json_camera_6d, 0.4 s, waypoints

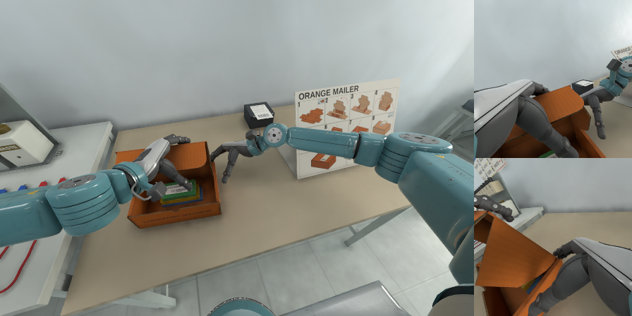R -69 39 553, -60 80 3, -55 -44 71, 96, tips 15 -12 123, 21 106 124, 4 106 125. L -130 13 443, 47 25 85, 17 91 -37, 96, tips 15 17 121, 21 -111 122, 4 -106 125. Base. Head -14 47. Camera 512, 0 -68 -73
{"right": {"position": [-0.069, 0.039, 0.553], "rotation": [-0.582, -0.409, -0.703, -0.550, -0.439, 0.711], "gripper": 0.096, "thumb": [0.015, -0.012, 0.123], "index": [0.021, 0.106, 0.124], "middle": [0.004, 0.106, 0.125]}, "left": {"position": [-0.130, 0.013, 0.443], "rotation": [0.866, -0.319, -0.385, 0.174, 0.914, -0.368], "gripper": 0.096, "thumb": [0.015, 0.017, 0.121], "index": [0.021, -0.111, 0.122], "middle": [0.004, -0.106, 0.125]}, "base": [0.000, 0.000, 0.000], "head": [-0.249, 0.820]}

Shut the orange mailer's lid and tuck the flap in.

{"right": {"position": [-0.069, 0.039, 0.553], "rotation": [-0.583, -0.409, -0.703, -0.549, -0.439, 0.711], "gripper": 0.096, "thumb": [0.016, -0.011, 0.123], "index": [0.021, 0.106, 0.124], "middle": [0.004, 0.107, 0.125]}, "left": {"position": [-0.125, -0.008, 0.382], "rotation": [0.843, -0.427, -0.326, 0.184, 0.800, -0.571], "gripper": 0.096, "thumb": [0.016, 0.013, 0.122], "index": [0.021, -0.106, 0.124], "middle": [0.004, -0.106, 0.125]}, "base": [0.000, 0.000, 0.000], "head": [-0.251, 0.819]}
